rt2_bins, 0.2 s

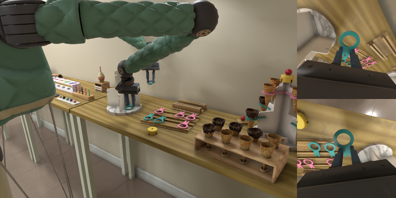R 578 -55 112, 12 7 -99, -51 86 0, 24. L 829 52 168, -19 -15 -97, 62 -79 0, 24. Base. Camera -132 -1004 555, 62 71 -33, 74 -67 -4

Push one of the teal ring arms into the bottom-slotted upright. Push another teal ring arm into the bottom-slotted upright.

0 122 169 134 128 128 143 255 121 171 134 128 128 129 254 128 128 128
